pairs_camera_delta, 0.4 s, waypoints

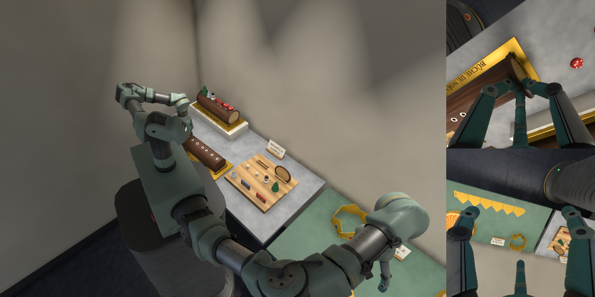R 365 298 710, 1 68 73, -45 -65 61, 142, tips 0 -82 147, 71 41 147, -71 41 147. L -230 -97 1582, -2 65 76, -68 -57 47, 3, tips 0 11 147, 5 -6 145, -9 -5 144. Base. Camera 1193, -1 -68 -73

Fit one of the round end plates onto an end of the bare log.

R: position x=+0 y=+0 z=+0 rotation rx=+0.1 ry=+0.0 rz=+0.0 | L: position x=+0 y=-4 z=-4 grip=+7 thumb thumb_x=+0 thumb_y=+4 thumb_z=+0 index index_x=+4 index_y=-2 index_z=+0 middle middle_x=-4 middle_y=-2 middle_z=+0 | base forward=+0 left=+0 turn_left=+0.0
